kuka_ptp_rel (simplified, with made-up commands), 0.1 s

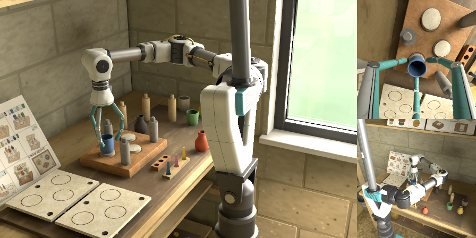R joints 96 31 -87 91 -89 93 72, 543 -49 109, -1 0 -100, -98 21 1, 64, tips 0 -38 199, 33 19 200, -33 19 199. Torso joints 290. Base. Camera -429 1189 887, 43 -80 -41, -88 -47 -2

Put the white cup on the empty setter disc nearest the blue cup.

PTP_REL {A1 1.26, A2 0.92, A3 0.76, A4 0.19, A5 1.11, A6 1.43, A7 -0.59}
GRIP(66.6)
